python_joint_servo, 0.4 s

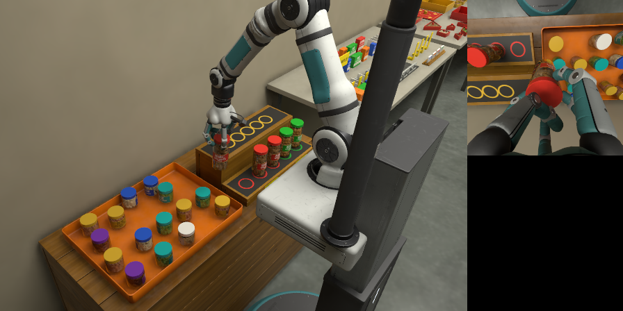R joints 6 24 118 1 37 -40, 517 -46 307, 0 1 -100, 84 55 1, 48, tips 0 28 100, 34 -12 149, 21 27 147, -20 27 147, -34 -11 149. Torso joints 781. Base. Camera -261 839 1141, 50 -62 -61, -76 -65 4
arm.servo_j([0.109, 0.419, 2.064, 0.018, 0.654, -0.706])
arm.gripper.move(0.048)
arm.move_thumb(0.000, 0.028, 0.100)
arm.move_index(0.034, -0.012, 0.149)
arm.move_middle(0.021, 0.027, 0.147)
arm.move_ring(-0.020, 0.027, 0.147)
arm.move_little(-0.034, -0.011, 0.149)
torso.move(0.781)
base.move(0.000, 0.000, 0.000)

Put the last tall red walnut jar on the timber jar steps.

arm.servo_j([0.325, 0.477, 2.092, -0.005, 0.575, -1.465])
arm.gripper.move(0.034)
arm.move_index(0.016, -0.008, 0.142)
arm.move_middle(0.018, 0.024, 0.146)
arm.move_ring(-0.017, 0.024, 0.145)
arm.move_little(-0.015, -0.008, 0.142)
